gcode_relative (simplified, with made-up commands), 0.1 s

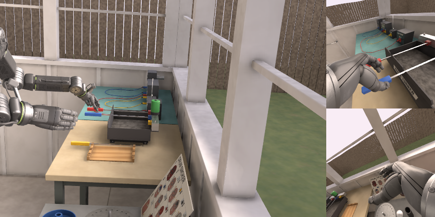R 462 -282 397, 24 91 -34, 97 -26 0, 64, tips 13 1 105, 18 78 106, 3 78 105, -10 78 102, -23 79 90. L 453 620 139, 50 0 -87, 0 -100 0, 35, tips 12 -16 105, 20 -63 105, 5 -63 105, -8 -34 55, -18 -33 50. Base. Camera 695 -1350 753, 6 96 -29, 100 -4 7

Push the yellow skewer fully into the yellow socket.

T1 G91 G1 X0.0 Y0.0 Z0.0 A0.0 B0.0 C0.0 S64.7
T2 G91 G1 X-3.3 Y-21.0 Z-2.9 A0.1 B-0.2 C0.0 S35.1
